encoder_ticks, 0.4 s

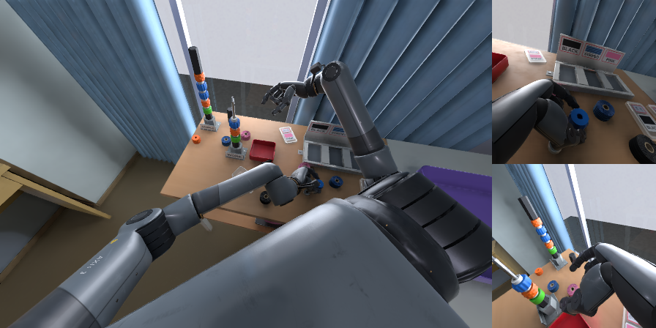R joints 1 47 21 111 86 -76 32, 529 -351 192, -1 78 -63, 99 -7 -11, 33, tips 17 12 123, 27 80 125, 6 44 75, -13 40 66. L joints 49 -8 -78 74 -151 34 -91, 243 -400 17, -44 -64 -63, -86 49 11, 22, tips 16 -20 123, 26 -72 125, 6 -44 74, -13 -40 67. Torso joints 596. Base. Head -27 56. Camera 113 -33 579, 50 -26 -83, -46 -89 0
2056,2580,2290,3307,3030,1184,2411,33,17,12,123,27,80,125,6,44,75,-13,40,66,2608,1955,1159,2893,326,2429,1016,22,16,-20,123,26,-72,125,6,-44,74,-13,-40,67,596,0,0,2048,1736,2686

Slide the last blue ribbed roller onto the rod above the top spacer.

2056,2580,2290,3307,3030,1184,2411,33,17,12,123,27,80,125,6,44,75,-13,40,66,2608,1955,1159,2893,326,2429,1016,5,17,-27,122,25,-64,123,6,-44,71,-13,-40,64,596,0,0,2048,1738,2686
